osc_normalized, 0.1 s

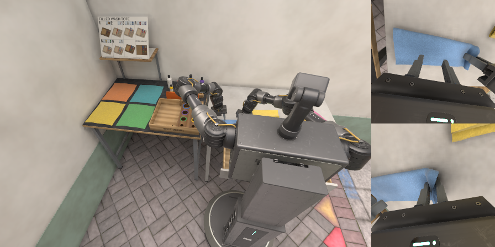R 555 110 799, -3 23 -97, 13 -97 -23, 16. L 527 252 846, 3 -22 -97, 12 -97 22, 47. Base. Camera -435 239 1855, 64 20 -74, 23 -97 -6

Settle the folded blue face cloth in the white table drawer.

[0.004, -0.005, -0.001, 0.000, 0.000, 0.000, 0.86, 0.000, 0.000, 0.000, 0.000, 0.000, 0.000, 0.15, 0.000, 0.000, 0.000]
